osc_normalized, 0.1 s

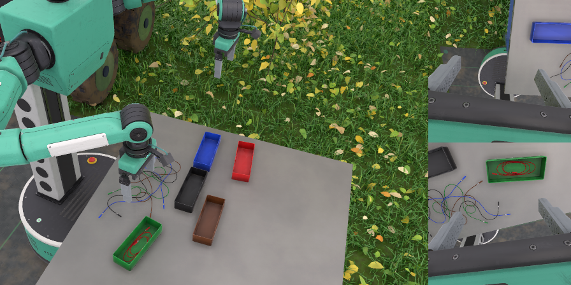R 566 -400 228, 0 0 -100, 0 -100 0, 110. L 578 166 262, 0 0 -100, 0 -100 0, 110. Camera 980 -1069 1137, -23 69 -69, 92 39 8

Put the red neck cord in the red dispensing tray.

[0.003, 0.000, 0.000, 0.000, 0.000, 0.000, -0.75, 0.003, -0.001, 0.002, -0.001, -0.001, 0.001, -1.00]
